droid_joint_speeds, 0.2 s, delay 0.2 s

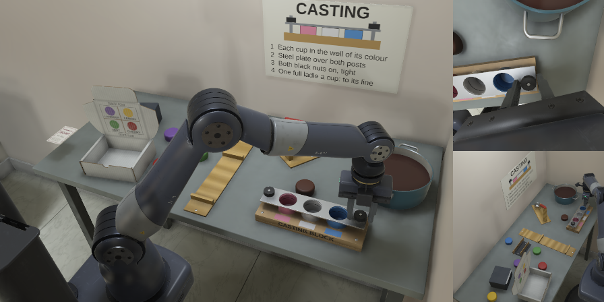R joints 57 47 58 0 75 -65, 365 -475 67, 0 0 -100, 14 -99 0, 37. Torso joints 402. Base. Camera -336 -528 824, 68 39 -62, 42 -90 -10

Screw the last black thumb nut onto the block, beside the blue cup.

[0.00, 0.00, 0.00, 0.00, 0.01, -0.02, 0.84, 0.000, 0.000, 0.000, 0.00]
